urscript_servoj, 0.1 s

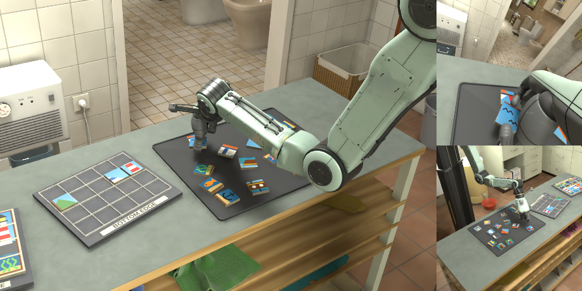R joints 11 13 87 -25 -71 53, 645 -177 49, 10 5 -99, 50 -86 0, 25, tips 22 26 129, 22 86 131, 8 54 75, -14 51 67. Torso joints 742. Base. Camera -22 860 891, 41 -71 -57, -85 -52 4
servoj([0.1967, 0.2330, 1.5183, -0.4291, -1.2476, 0.9170])
rq_move(199)
set_thumb([0.022, 0.026, 0.129])
set_index([0.022, 0.086, 0.131])
set_middle([0.008, 0.054, 0.075])
set_ring([-0.014, 0.051, 0.067])
set_torso([0.742])
set_base([0.000, 0.000, 0.0000])

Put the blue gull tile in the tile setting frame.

servoj([0.1447, 0.2725, 1.4638, -0.3801, -1.1976, 0.8421])
rq_move(233)
set_thumb([0.022, 0.035, 0.127])
set_index([0.023, 0.077, 0.128])
set_middle([0.008, 0.053, 0.076])
set_ring([-0.014, 0.051, 0.068])
set_base([0.000, 0.000, -0.0002])
